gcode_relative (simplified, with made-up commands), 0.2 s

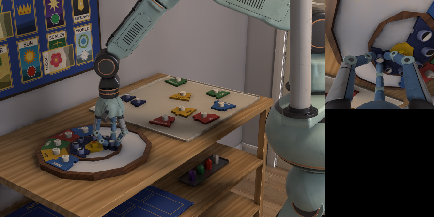R 457 367 36, 0 -1 -100, 100 9 0, 23, tips 0 -19 146, 17 10 146, -17 10 146. Base. Camera -548 1357 707, 58 -72 -37, -78 -62 -1

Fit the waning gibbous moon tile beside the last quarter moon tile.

G91 G1 X0.0 Y0.0 Z0.0 A0.0 B0.0 C0.0 S30.8
M100 (thumb) 0.0 -1.2 0.0
M100 (index) 1.0 0.5 -0.1
M100 (middle) -1.0 0.3 0.0
